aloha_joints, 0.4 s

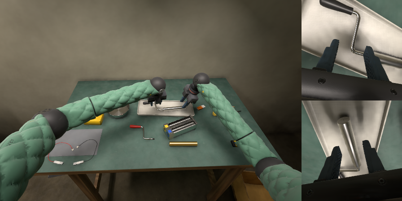R joints 25 34 -16 94 -128 92 111, 815 -370 71, 19 29 -94, -98 7 -18, 38. L joints 65 7 -84 77 -133 77 73, 853 -199 72, 34 -5 -94, 1 -100 6, 45. Torso joints 841. Camera 148 -22 757, 72 -15 -67, -20 -98 0
[1.134, 0.118, -1.461, 1.338, -2.323, 1.346, 1.274, 0.41, 0.435, 0.592, -0.273, 1.639, -2.237, 1.612, 1.929, 0.35, 0.841]

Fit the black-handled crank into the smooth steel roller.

[1.178, 0.191, -1.427, 1.484, -2.280, 1.436, 1.298, 0.66, 0.424, 0.629, -0.224, 1.769, -2.188, 1.711, 1.997, 0.63, 0.841]
